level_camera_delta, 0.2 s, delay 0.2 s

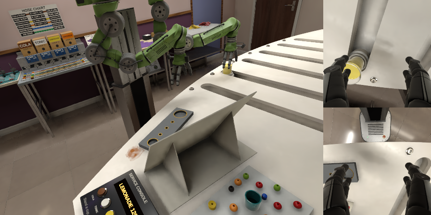R 60 440 1013, 0 100 0, 60 0 80, 126, tips 18 -74 147, 18 74 147, -18 74 147, -18 -74 147. L 425 488 1278, 0 100 0, -60 0 -80, 126, tips 18 74 147, 18 -74 147, -18 -74 147, -18 74 147. Base. Camera 595, -7 52 85, 99 14 0

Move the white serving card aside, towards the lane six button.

R504489479496495497497t500507500i500494500m500494500r500506500 L502497501500501500500
